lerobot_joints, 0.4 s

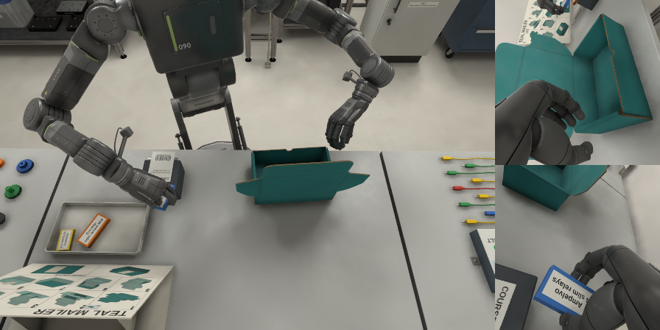R joints 23 52 -23 114 72 -73 -21, 404 -232 969, 0 -1 -100, 57 82 -1, 44, tips 15 17 124, 24 76 125, 7 76 125, -10 42 56, -22 42 51. L joints 0 58 4 107 96 -66 -84, 414 335 989, 48 -7 -87, -8 99 -12, 30, tips 15 -24 124, 21 -69 125, 4 -69 126, -12 -69 122, -28 -71 109. Torso joints 387. Base. Camera 825 -99 1740, -49 15 -86, 33 95 -2
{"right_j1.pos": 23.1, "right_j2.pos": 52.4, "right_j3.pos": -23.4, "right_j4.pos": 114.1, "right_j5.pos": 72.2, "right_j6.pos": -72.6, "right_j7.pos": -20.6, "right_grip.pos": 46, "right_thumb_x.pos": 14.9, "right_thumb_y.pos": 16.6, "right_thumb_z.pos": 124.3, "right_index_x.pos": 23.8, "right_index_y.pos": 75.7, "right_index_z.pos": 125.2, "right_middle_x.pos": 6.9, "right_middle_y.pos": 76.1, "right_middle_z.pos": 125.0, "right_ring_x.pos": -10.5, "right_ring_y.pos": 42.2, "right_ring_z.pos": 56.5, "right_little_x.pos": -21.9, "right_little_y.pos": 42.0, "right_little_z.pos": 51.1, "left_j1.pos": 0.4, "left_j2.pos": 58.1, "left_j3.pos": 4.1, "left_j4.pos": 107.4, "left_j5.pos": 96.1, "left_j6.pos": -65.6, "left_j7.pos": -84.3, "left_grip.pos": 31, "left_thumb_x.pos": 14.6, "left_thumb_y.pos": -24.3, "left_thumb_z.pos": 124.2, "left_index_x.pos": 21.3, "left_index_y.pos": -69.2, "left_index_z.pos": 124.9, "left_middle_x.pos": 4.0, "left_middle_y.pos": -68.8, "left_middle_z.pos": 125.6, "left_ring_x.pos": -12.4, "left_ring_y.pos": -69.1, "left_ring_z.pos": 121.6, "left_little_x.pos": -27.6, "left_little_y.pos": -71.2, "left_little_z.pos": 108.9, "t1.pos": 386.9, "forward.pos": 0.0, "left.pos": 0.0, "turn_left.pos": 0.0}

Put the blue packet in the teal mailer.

{"right_j1.pos": 31.0, "right_j2.pos": 36.6, "right_j3.pos": -36.9, "right_j4.pos": 122.8, "right_j5.pos": 54.2, "right_j6.pos": -80.6, "right_j7.pos": -0.1, "right_grip.pos": 31, "right_thumb_x.pos": 16.2, "right_thumb_y.pos": 37.1, "right_thumb_z.pos": 120.4, "right_index_x.pos": 22.7, "right_index_y.pos": 64.5, "right_index_z.pos": 123.3, "right_middle_x.pos": 6.5, "right_middle_y.pos": 65.7, "right_middle_z.pos": 122.3, "right_ring_x.pos": -10.7, "right_ring_y.pos": 42.4, "right_ring_z.pos": 56.3, "right_little_x.pos": -21.2, "right_little_y.pos": 41.2, "right_little_z.pos": 51.5, "left_j1.pos": 0.4, "left_j2.pos": 58.1, "left_j3.pos": 4.1, "left_j4.pos": 107.4, "left_j5.pos": 96.2, "left_j6.pos": -65.6, "left_j7.pos": -84.4, "left_grip.pos": 30, "left_thumb_x.pos": 14.7, "left_thumb_y.pos": -24.4, "left_thumb_z.pos": 124.2, "left_index_x.pos": 21.2, "left_index_y.pos": -68.5, "left_index_z.pos": 124.7, "left_middle_x.pos": 4.0, "left_middle_y.pos": -68.8, "left_middle_z.pos": 125.6, "left_ring_x.pos": -12.4, "left_ring_y.pos": -69.2, "left_ring_z.pos": 121.6, "left_little_x.pos": -27.7, "left_little_y.pos": -71.0, "left_little_z.pos": 108.9, "t1.pos": 386.9, "forward.pos": 0.0, "left.pos": 0.1, "turn_left.pos": 0.0}
